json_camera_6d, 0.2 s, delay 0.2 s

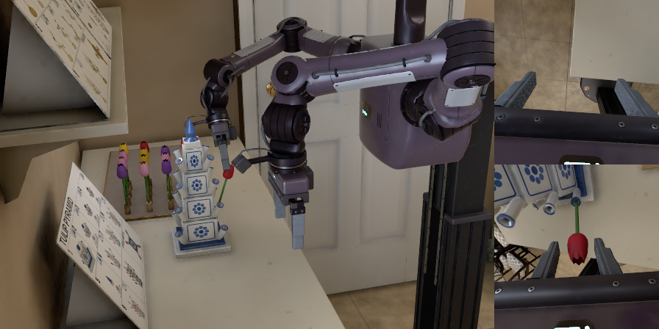R -59 8 1719, 18 97 -14, -2 14 99, 47. L 78 116 1121, 5 92 40, -21 -38 90, 110. Base. Camera 852, -5 -92 -40
{"right": {"position": [-0.059, 0.008, 1.719], "rotation": [-0.984, 0.173, -0.041, -0.017, 0.141, 0.990], "gripper": 0.047}, "left": {"position": [0.078, 0.116, 1.121], "rotation": [-0.977, 0.126, -0.174, -0.210, -0.379, 0.901], "gripper": 0.110}, "base": [0.000, 0.000, 0.000]}

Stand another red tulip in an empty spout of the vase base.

{"right": {"position": [-0.087, -0.068, 1.750], "rotation": [-0.982, 0.108, -0.154, -0.134, 0.176, 0.975], "gripper": 0.047}, "left": {"position": [0.078, 0.116, 1.121], "rotation": [-0.977, 0.126, -0.174, -0.210, -0.379, 0.901], "gripper": 0.110}, "base": [0.000, 0.000, 0.000]}
